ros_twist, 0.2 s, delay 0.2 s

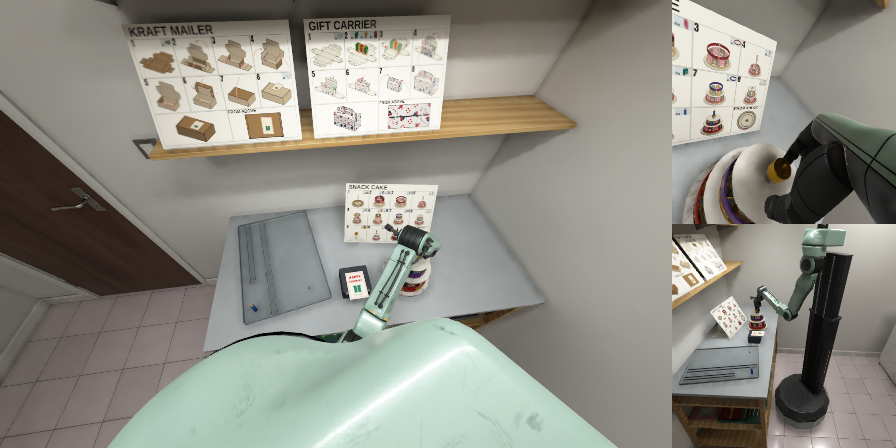R 198 -579 1003, 0 0 -100, -15 -99 0, 30, tips 19 25 149, 19 94 151, 8 52 90, -13 48 80. Base. Head -43 52. Camera 85 -53 1761, 45 -42 -79, -68 -73 0

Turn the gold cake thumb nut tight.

twist: {linear: {x: 0.000, y: 0.068, z: -0.002}, angular: {x: 0.00, y: 0.00, z: 0.00}}
gripper: {position: 0.027}
thumb: {thumb_x: 0.000, thumb_y: 0.000, thumb_z: 0.000}
index: {index_x: 0.003, index_y: -0.007, index_z: -0.001}
middle: {middle_x: 0.000, middle_y: 0.000, middle_z: 0.000}
ring: {ring_x: 0.000, ring_y: 0.000, ring_z: 0.000}
cmd_vel: {linear: {x: 0.000, y: 0.000}, angular: {z: 0.00}}
head: {pan: 0.00, tilt: 0.00}
